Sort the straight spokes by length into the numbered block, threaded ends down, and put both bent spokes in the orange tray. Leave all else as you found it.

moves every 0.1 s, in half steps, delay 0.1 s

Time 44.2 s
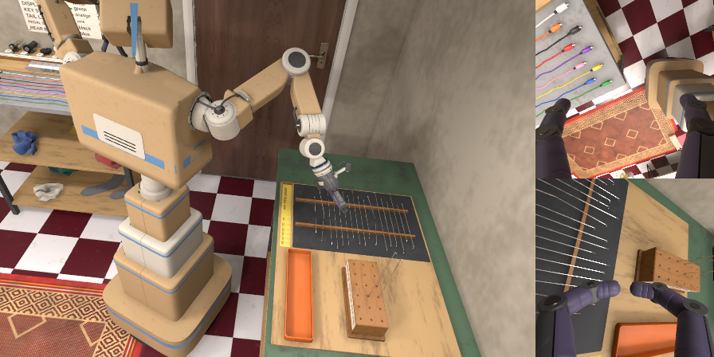C543 R580718454553577464515450415009t500487629i500513630e530628518 L350695633500600500588500453126t500575646i500426647e319611586

R478546564496446528500e493502510
R478546564496444528500
R478548562496444526500
R478548560496444526500
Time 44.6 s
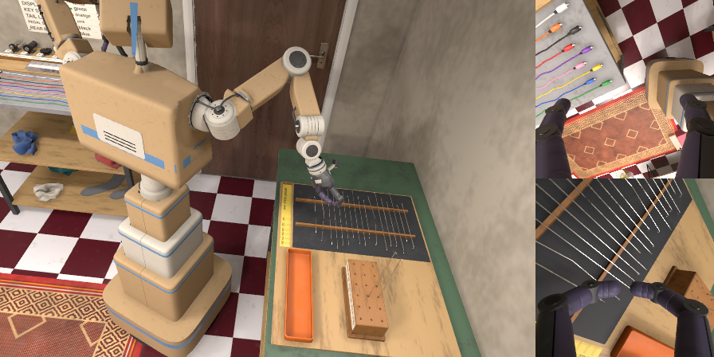C543 R575730471546587483560455434009t500487629i500513630e530629518 L350695633500600500588500453126t500575646i500426647e319611586

R478548556496442526500
R480548555494440526500
R479546553494440524500e495526518
R479546551492442525500e493526518
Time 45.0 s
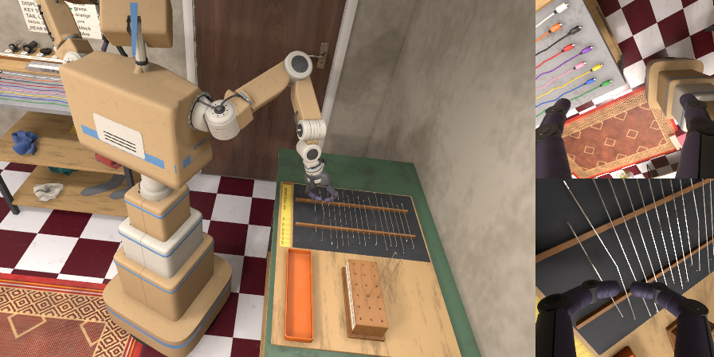C543 R571739482535593494586465463009t500487629i500513630e531633519 L350695633500600500588500453126t500575646i500426647e319611586

R482536537493454520500
R488526525495466514500
R493512510498482506500
hold
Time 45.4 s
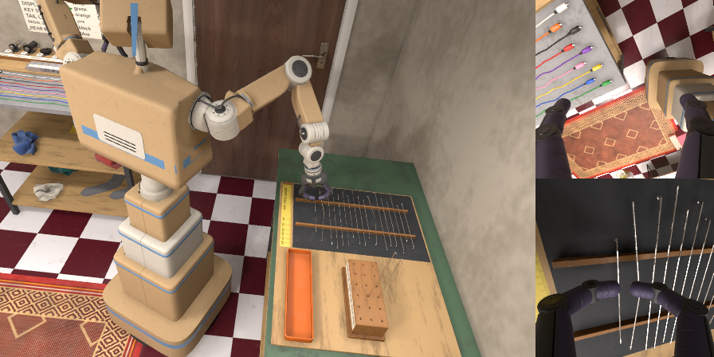C543 R567746490525597498597475492009t500487629i500513630e531637521 L351695633500600500588500453126t500575646i500426647e319611586

R498500498
hold
R500502496
R502516496500502502500
R502532496
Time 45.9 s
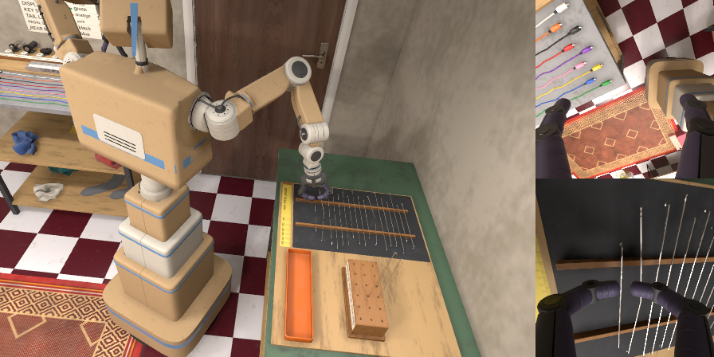C543 R567747490524597498597476493009t500487629i500513630e532638521 L350695633500600500588500453126t500575646i500426647e319611586

R500534496
R498522496e493530516
R498510496e489524519
Re489516517
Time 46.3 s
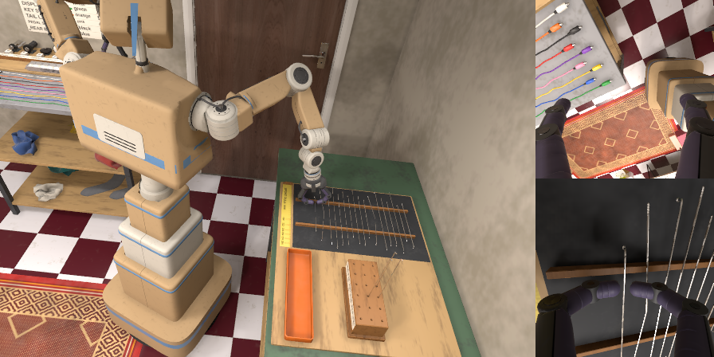C543 R567752490524597498597476492009t500487629i500513630e532644522 L351695633500600500588500453126t500575646i500426647e319611586

hold
Rt500505500i500495500
hold
Rt500505500
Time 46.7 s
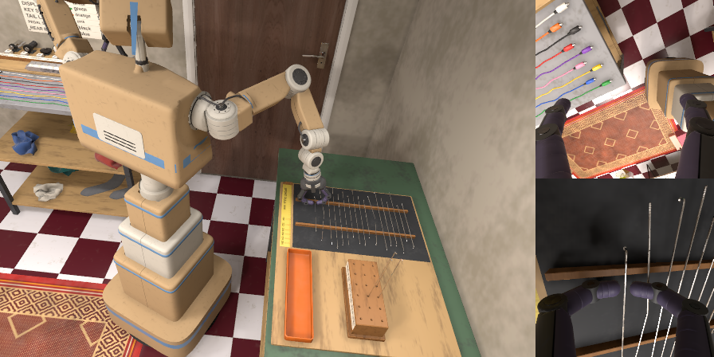C543 R567752490524597498597476492003t500491630i500510630e532644522 L351695633500600500588500453126t500575646i500426647e318611586

Rt500504500i500495500
Ri500495500
Rt500499500i500499499
Rt500501498i500496497
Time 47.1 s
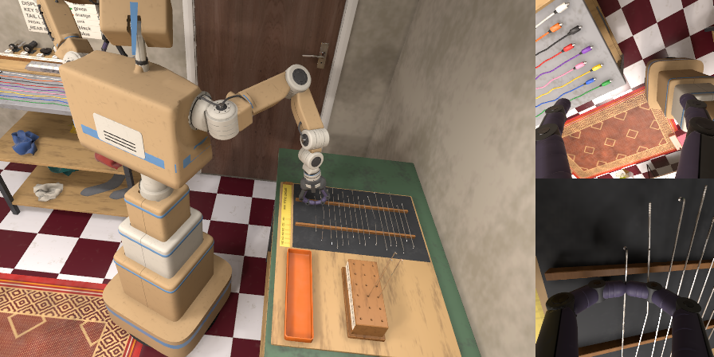C543 R567752490524597498597476492000t500493630i500507631e532644522 L350695633500600500588500453126t500575646i500426647e318611586

hold
R498496496t500503498i500496498
R498486496501500508500
R496476498501500518500t500502500
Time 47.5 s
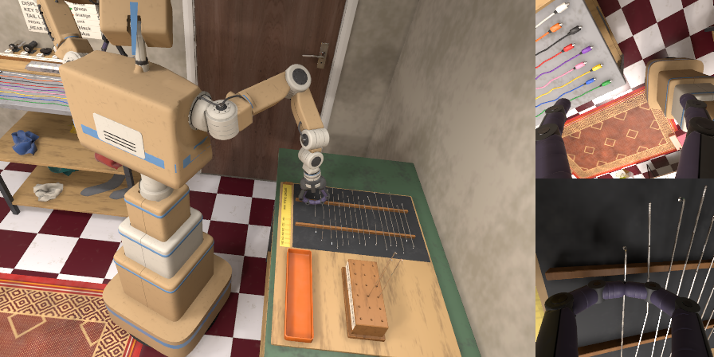C543 R567751490522598498597478492000t500494628i500506629e532643522 L350695633500600500588500453126t500575646i500426647e318611586

R494472498502500524500
R492474497502500524500
R494484496501500516500
hold
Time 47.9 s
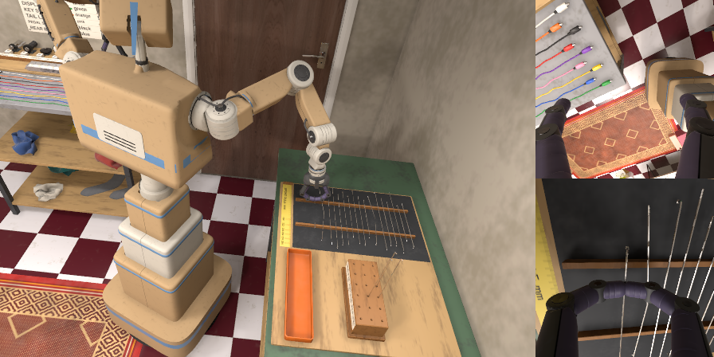C543 R566746490508600499599492492000t500494629i500506630e534638518 L351695633500600500588500453126t500575646i500426647e318611586

hold
R498500496
hold
hold
R507494488504514500500e505492490
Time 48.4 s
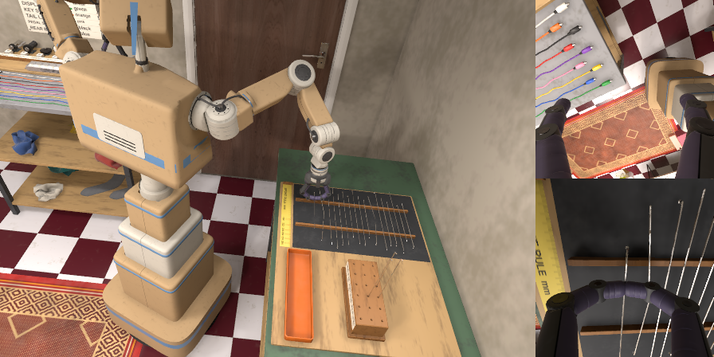C543 R566746490507600499599493491000t500494629i500506630e534638518 L351695633500600500588500453126t500575646i500426647e318611586

R519486477506532498500e514486473
R530478464510550497500
R537470455514562495500
R539464449515568491500
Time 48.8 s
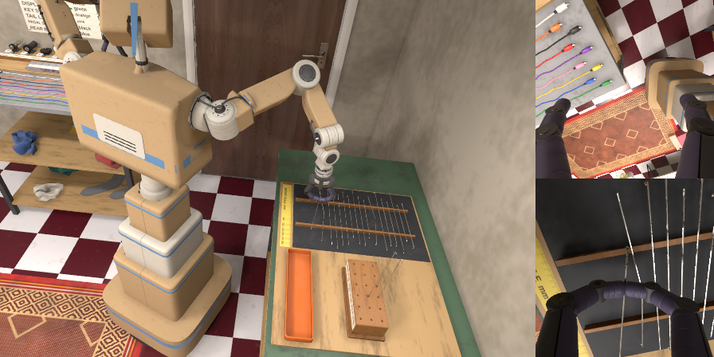C543 R573741483510599504589493455000t500494629i500506630e539633508 L351695633500600500588500453126t500575646i500426647e318611586

R537462448515566487500
R535460446515566485500
R533458446515564481500e500466464
R530454444512564475500e492464476
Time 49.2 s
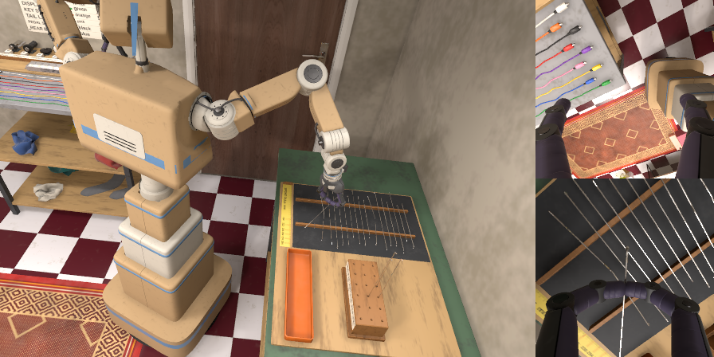C543 R580734474522597507562491422000t500494629i500506630e541626497 L351695633500600500588500453126t500575646i500426647e319611586

R528454442508564473500e488470495
R526454442504562472500e485478513
R526454444502560468500e482484527
R523456446500558466500e479490539
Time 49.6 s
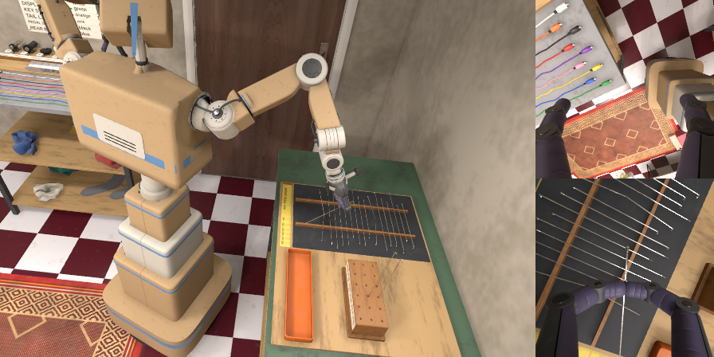C543 R586725462542591497520487403000t500494629i500506630e539620495 L351695633500600500588500453126t500575646i500426647e319611586

R522456444498556466500t500502499
R522456442496556466500i500496498
R522456442494554466500
R520460445492550466500
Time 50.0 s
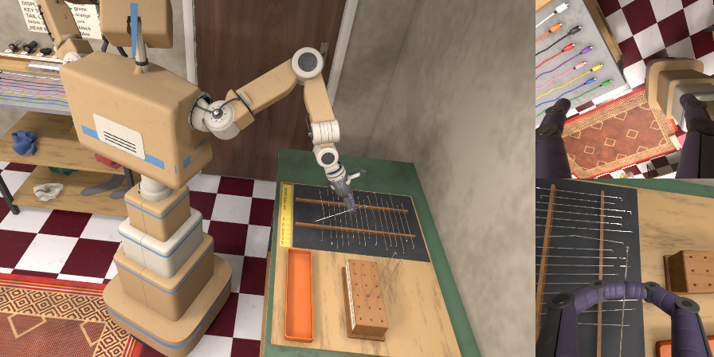C543 R592715450557578475477485404000t500494629i500506630e536620501 L351695633500600500588500453126t500575646i500426647e319611586

R518460445492548466500
R518462443490546467500e486548567
R518464443486544465500e490558561
R518468441484542463500
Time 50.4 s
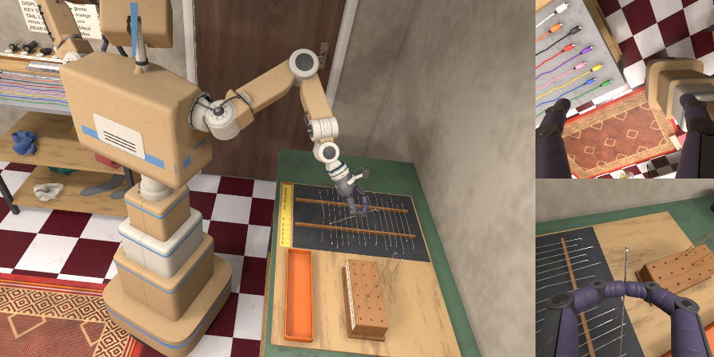C543 R596707438561561450444489418000t500494629i500506630e535628511 L351695633500600500588500453126t500575646i500426647e319611586

R520468439479540461500
R520470433475540460500
R519476429469538458500
R517484425461534460500
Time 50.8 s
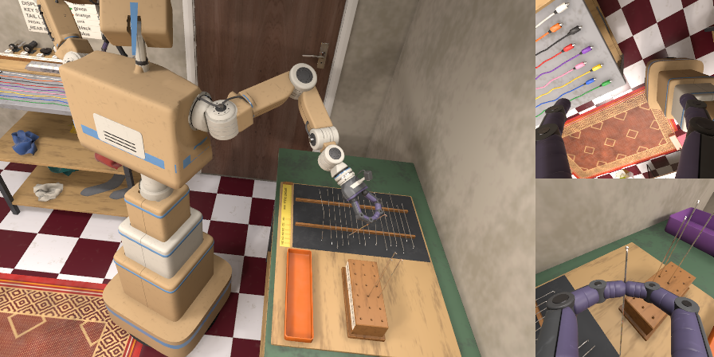C543 R601699423557530423420497440000t500494629i500506630e537646516 L351695633500600500588500453126t500575646i500426647e318611586

R517490425455532463500
R512498437462524472500
R505502456475516482500
R498502474485508491500
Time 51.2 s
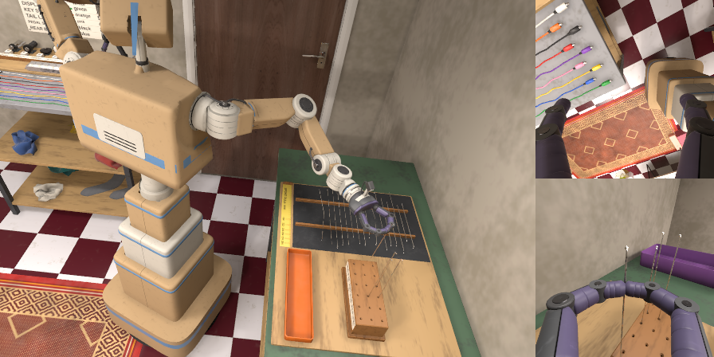C543 R603698411547501412412500453000t500494629i500506630e540669511 L351695633500600500588500453126t500575646i500426647e318611586

hold
hold
hold
R498504498
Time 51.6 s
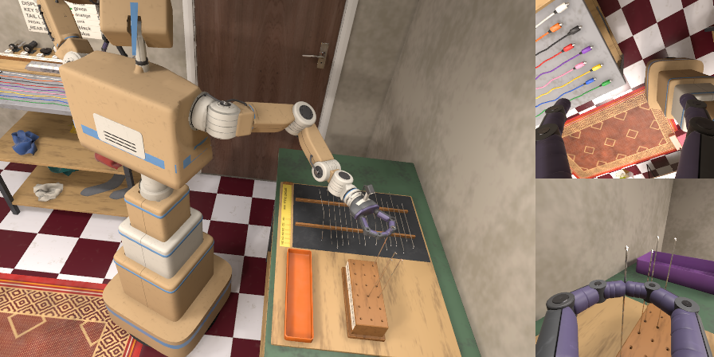C543 R603698411546500411411499454000t500494629i500506630e540671510 L351695633500600500588500453126t500575646i500426647e319611586

R498508500
R496512500
R496514498
R498520496
